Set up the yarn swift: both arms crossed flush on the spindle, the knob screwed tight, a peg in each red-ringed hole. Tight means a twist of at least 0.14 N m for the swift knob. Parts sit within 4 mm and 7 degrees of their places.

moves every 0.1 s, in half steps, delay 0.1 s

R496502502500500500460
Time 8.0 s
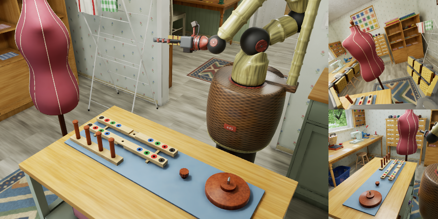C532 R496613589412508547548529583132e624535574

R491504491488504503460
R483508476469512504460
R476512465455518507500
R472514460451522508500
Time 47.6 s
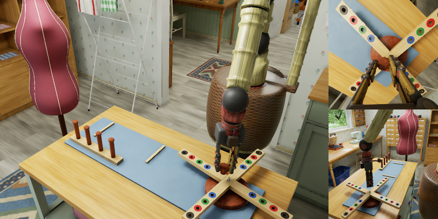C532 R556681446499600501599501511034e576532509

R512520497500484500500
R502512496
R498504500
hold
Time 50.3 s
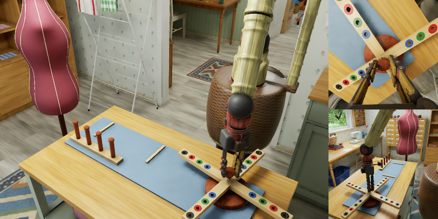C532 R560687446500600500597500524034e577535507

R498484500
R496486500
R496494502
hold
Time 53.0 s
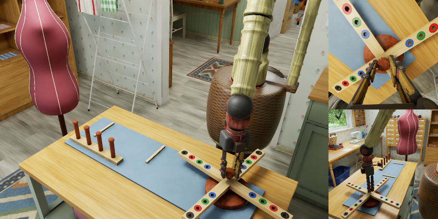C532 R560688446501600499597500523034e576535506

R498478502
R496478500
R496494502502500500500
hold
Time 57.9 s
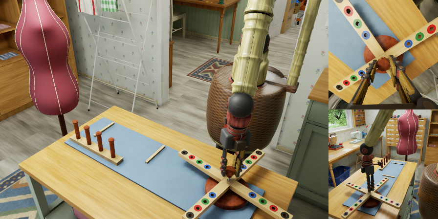C532 R560686447500600500597500523034e577534507

R496506496
R496506498
hold
hold
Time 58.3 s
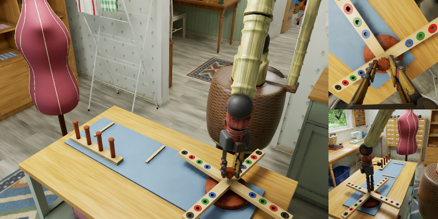C532 R560687446501600500597499524034e576535506

hold
hold
R498502498
hold
R498502498
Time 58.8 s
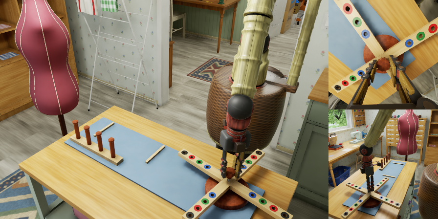C532 R560687446501600500597499524034e576535506

R498502500
R498504500
hold
R496506500
R496506500
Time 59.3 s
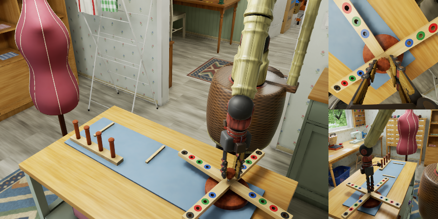C532 R560688446501600500597499524034e576536505

R496508500
R496508500
R498508500
R498508500
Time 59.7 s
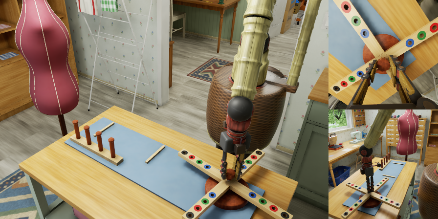C532 R560689446501600500597499524034e576536505

R498506500
R496504500
R496500500
hold
hold
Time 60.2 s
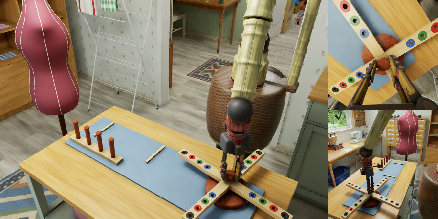C532 R560690446501600500597499524034e576537504

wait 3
R496500500500544498500
R496500500500586498500
R496500500500608498500
R496500500500610498500
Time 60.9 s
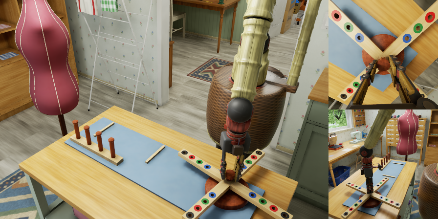C532 R560690446501600500600499496034e576537504

R496500500500612498500
R496500500500612498500
R496500500500610498500
R496500498500610498500
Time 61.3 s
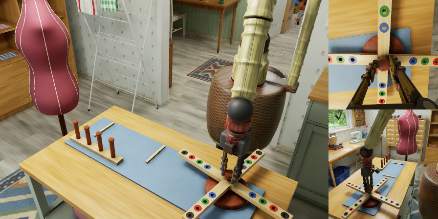C532 R560690446500600500568500427034e576537504

R496500498500610500500
R496502498500610500500
R496502500500610500500
R496502500500610500500
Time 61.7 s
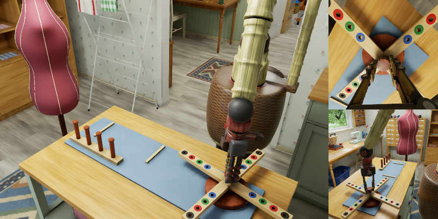C532 R560690446500600500499500400034e576537504

R496502500500610500500
R496502500500610500500
R494502499500610498500
R494502499500610498500
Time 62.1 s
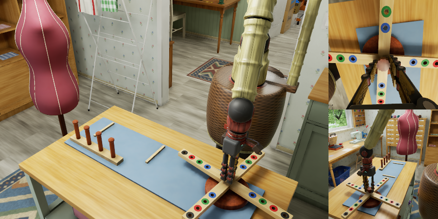C532 R560690446500600500429500429034e576536504

R494502499500612500500
R496502500502604500500
R496502500502568500500
R496502500500528500500
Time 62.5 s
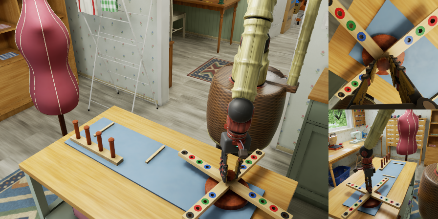C532 R560690446500600500400500497034e576536503

hold
hold
R494502499500498500512
hold
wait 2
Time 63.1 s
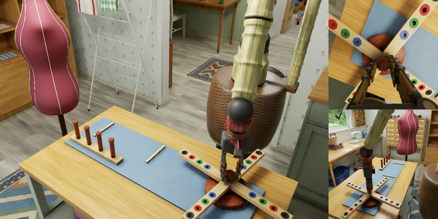C532 R560690446500600500400500510034e576536503

hold
hold
R500500502500492500500
R500500500500454500500
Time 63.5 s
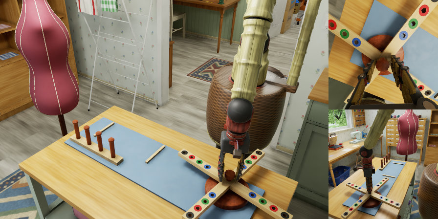C532 R560690446500600500400500510046e576537503

R498500500502412500500
R496502500502388500500
R496502500502384498500
R496502500500382498500
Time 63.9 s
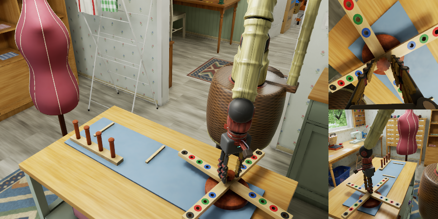C532 R560690446500600501408500461046e576536503

R496500500500382500500
R496500500500382500500
R496500500500382500500
R496502500500382500500
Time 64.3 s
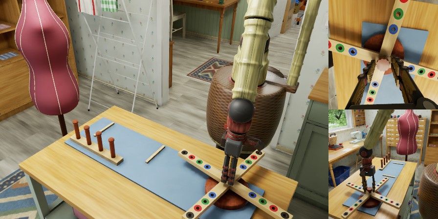C532 R560690446499600501466501406046e576536503

R496502500500382500500
R498502500502382500500
R498500500502384500500
R496500500500384500500
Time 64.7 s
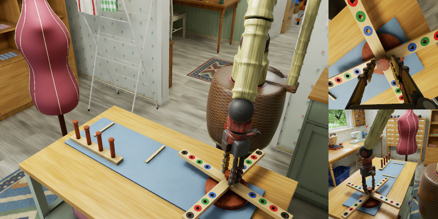C532 R560690446499600501547501411046e576536503

R496500500500382498500
R496502502500382500500
R496502500500382500500
R498502500500382500500
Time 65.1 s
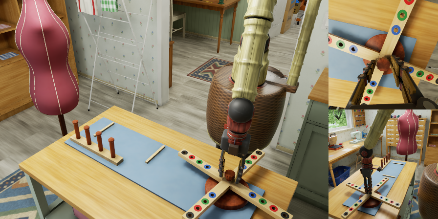C532 R560690446499600500596501474046e576536503

R496500498502382500500
R496500500502382500500
R496500500500382500500
R498502502500382500500
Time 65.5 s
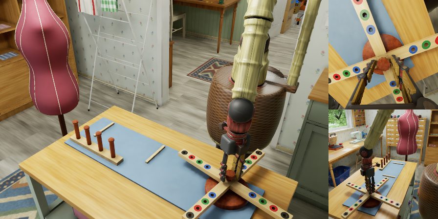C532 R560690446499600500585500553046e576536503

R498502500500384500500
R496502500500384500500
R496500500500382500500
R496500500500382500500
